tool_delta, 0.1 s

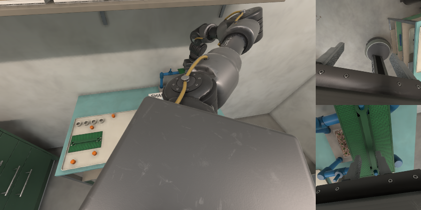R 219 549 720, -3 99 13, 98 0 19, 35. L -564 368 -224, 0 100 0, 34 0 94, 110. Base. Head -70 51. Camera 759, 0 78 63, 100 0 0

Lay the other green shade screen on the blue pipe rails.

R497460491501500494500 L500499500500500500500 B500500500 E500500
